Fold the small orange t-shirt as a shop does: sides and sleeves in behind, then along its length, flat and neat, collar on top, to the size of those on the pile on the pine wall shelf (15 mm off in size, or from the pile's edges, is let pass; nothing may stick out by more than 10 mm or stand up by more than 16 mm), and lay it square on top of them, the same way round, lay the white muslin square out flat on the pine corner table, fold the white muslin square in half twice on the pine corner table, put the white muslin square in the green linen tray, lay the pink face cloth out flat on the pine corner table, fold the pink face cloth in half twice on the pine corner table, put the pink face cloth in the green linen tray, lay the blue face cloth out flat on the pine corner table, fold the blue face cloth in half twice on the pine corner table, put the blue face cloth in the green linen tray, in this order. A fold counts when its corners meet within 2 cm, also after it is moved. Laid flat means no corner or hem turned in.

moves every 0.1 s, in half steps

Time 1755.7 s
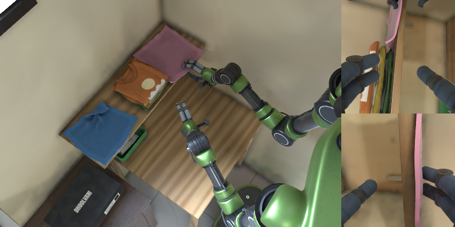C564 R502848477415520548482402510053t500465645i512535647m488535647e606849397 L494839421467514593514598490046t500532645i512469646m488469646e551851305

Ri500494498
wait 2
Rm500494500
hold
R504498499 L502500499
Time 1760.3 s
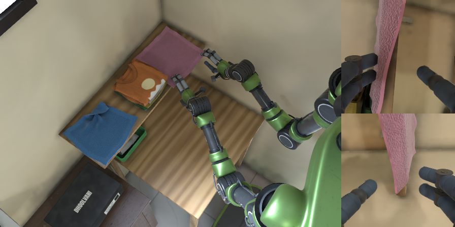C564 R523842488431520570484402512052t500465645i512534646m488533646e612850394 L489848460452519586516598488048t500532645i512468647m488466647e542840335

L514500487m500507499
L513500489i500503500m500507499
Li500503500m500508499
L508496491i500503500
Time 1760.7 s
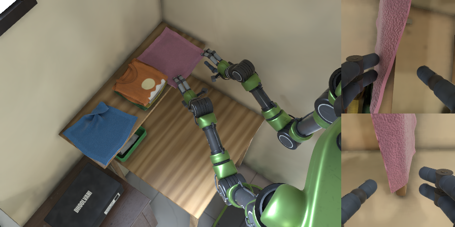C564 R523842488431520570484402512052t500465645i512534646m488533646e612850394 L491847458452519586516598488047t500532645i512469647m488467647e543841334

L508488491m500508498
L509480489i500503499
L510472486i500501499m500507498
L509472484i500499500
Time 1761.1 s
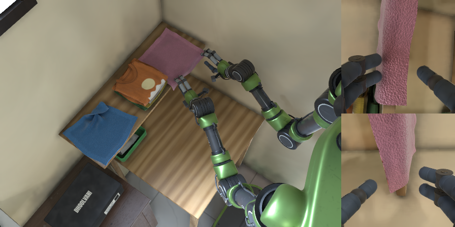C564 R523842488431520570484402512052t500465645i512534646m488533646e612850394 L492845457452519586517598487042t500532645i512472646m488474646e544841333

L507478478500498500500i500498500m500499500
L506484475500496500500m500495501
L507490470500494500500
L507492470i500499500m500496501
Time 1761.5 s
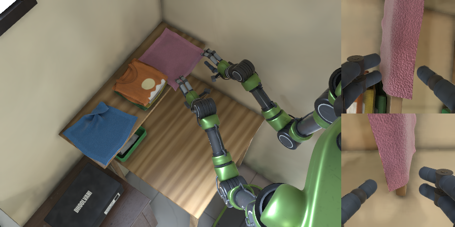C564 R523842488431520570484402512052t500465645i512534646m488533646e612850394 L493842454451519585517598488044t500532645i512470646m488472646e545842331

L507494470500496500500
L507492470500496500500
L507492470501494502500
L506494475
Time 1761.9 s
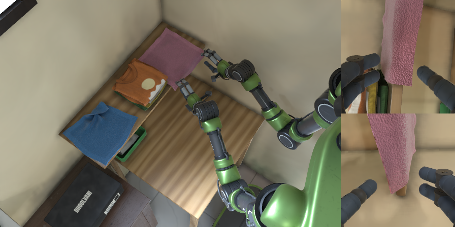C564 R523842488431520570484402512052t500465645i512534646m488533646e612850394 L494842450449519584517598488045t500532645i512470646m488470646e546844328

L504496482
hold
hold
hold
hold
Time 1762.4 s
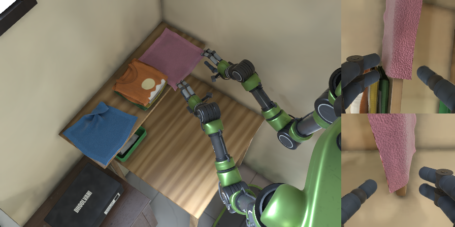C564 R523842488431520570484402512052t500465645i512534646m488533646e612850394 L494841448448519583517598488045t500532645i512470646m488470646e547845327

hold
R501498496 L501498496
R500498494
hold
hold
L501498496
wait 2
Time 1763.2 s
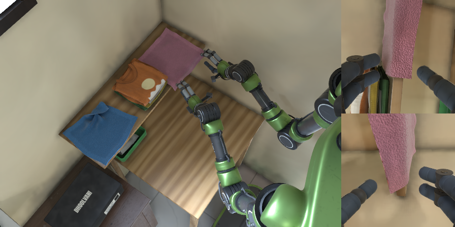C564 R523842488431520570484402512052t500465645i512534646m488533646e612850394 L494841447448519583517598488045t500532645i512470646m488470646e547845327

R502502506 L498506501
R505506513 L497512503
R505510520 L496518508
R503510522 L494520508
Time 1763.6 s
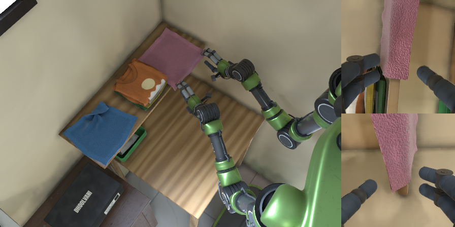C564 R523844490431520570484402512052t500465645i512534646m488533646e612850394 L494843448448519583517598488045t500532645i512470646m488470646e547845327

R496506520 L489516510
R489502518 L485508511
R482500515 L481502513
R479498513 L477496514
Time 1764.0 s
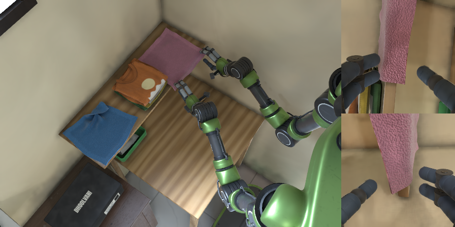C564 R522844493431520570484402512052t500465645i512534646m488533646e610850396 L491845451448519583516598488045t500532645i512470646m488470646e546844328

R477498514 L477496514
R479494513 L479496512
R485488507 L485490507
R492482503 L492482503
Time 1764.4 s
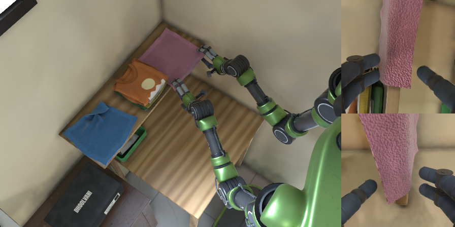C564 R519844496431520570484402512052t500465645i512534646m488533646e607849399 L488845453448519583517598488045t500532645i512470646m488470646e544842331

R497476499 L497476499
R501472497 L501474497
R501472496 L501472497
R502472495 L501472497
